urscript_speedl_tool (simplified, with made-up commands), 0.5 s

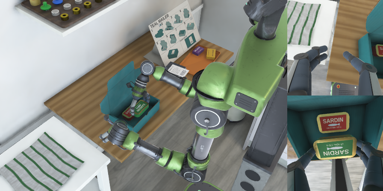R -21 1241 1146, 1 100 0, 59 0 81, 100, tips 0 -58 145, 12 59 147, -12 59 147. L -175 1223 951, -50 78 36, 58 0 81, 40, tips 0 29 146, 12 -28 147, -12 -27 147. Base. Camera 2221, 0 71 70, 100 0 0

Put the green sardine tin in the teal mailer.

right: speedl(in_tool([-0.001, 0.002, 0.101, 0.00, 0.00, 0.00]), a=5)
right: rq_move(83)
right: set_thumb([0.000, 0.000, 0.000])
right: set_index([0.000, 0.000, 0.000])
right: set_middle([0.000, 0.000, 0.000])
left: speedl(in_tool([0.000, 0.001, 0.000, 0.00, 0.00, 0.00]), a=5)
left: rq_move(175)
left: set_thumb([0.000, 0.000, 0.000])
left: set_index([0.000, 0.000, 0.000])
left: set_middle([0.000, 0.000, 0.000])
set_base([0.000, 0.000, 0.000])
